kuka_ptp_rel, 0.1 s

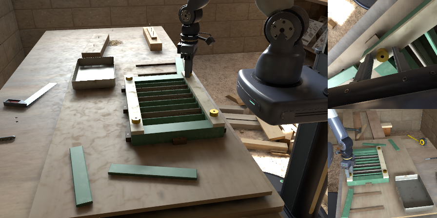R joints 41 36 114 0 30 161, 311 -215 94, 0 1 -100, 38 93 0, 42. Torso joints 519. Base. Camera 564 835 520, -13 -87 -48, -99 15 0

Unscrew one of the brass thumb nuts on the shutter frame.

PTP_REL {A1 -0.02, A2 0.02, A3 -0.06, A4 -0.02, A5 0.05, A6 0.03}
GRIP(2.3)
